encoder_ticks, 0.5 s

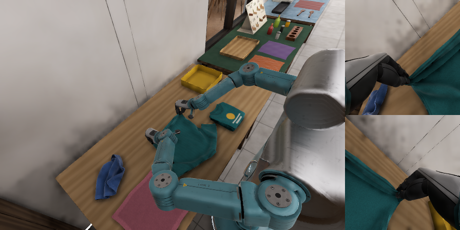R joints 87 22 -108 80 27 -54 91, 642 -105 885, 24 0 -97, 97 -1 24, 0, tips 16 41 125, 22 52 126, 4 49 125. L joints 83 30 -102 83 25 -51 85, 643 150 884, 24 0 -97, -97 1 -24, 0, tips 15 -37 126, 21 -50 126, 5 -50 125. Torso joints 320. Base. Camera 163 478 1719, 45 -49 -75, -78 -62 -7
3034,2299,821,2963,2352,1429,3088,0,16,41,125,22,52,126,4,49,125,2995,2388,882,2996,2328,1463,3013,0,15,-37,126,21,-50,126,5,-50,125,320,0,0,2048

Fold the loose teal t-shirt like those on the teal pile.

2989,2228,812,2781,2344,1532,3072,0,19,73,111,18,31,116,5,40,120,2949,2316,890,2818,2310,1565,2998,0,19,-71,110,19,-29,116,5,-41,120,319,0,0,2048
